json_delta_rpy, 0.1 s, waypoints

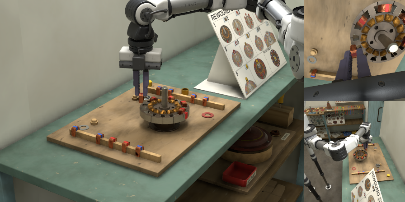R 695 37 122, 1 0 -100, -91 -41 0, 11. Base. Camera -21 1125 656, 49 -78 -40, -85 -53 0

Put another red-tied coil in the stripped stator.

{"arm": {"position": {"x": -4.3, "y": -7.4, "z": -2.4}, "rotation": {"roll": 0.2, "pitch": 0.1, "yaw": 1.4}, "grip": 0.00}, "base": {"forward": -0.3, "left": 0.0, "turn_left": 0.0}}
